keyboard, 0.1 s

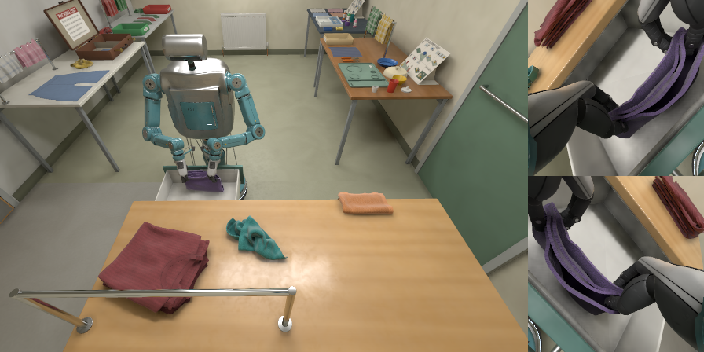R -471 1049 1000, -3 98 22, 15 22 -96, 4, tips 16 35 124, 20 54 124, 4 55 124. L -304 1049 1000, 3 98 22, 15 -22 96, 8, tips 15 -32 125, 21 -56 125, 4 -55 124. Base. Camera 1793, 0 72 70, 100 1 0

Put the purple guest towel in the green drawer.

R> f5 s8 i1 x4 L> f5 s8 i1 x8
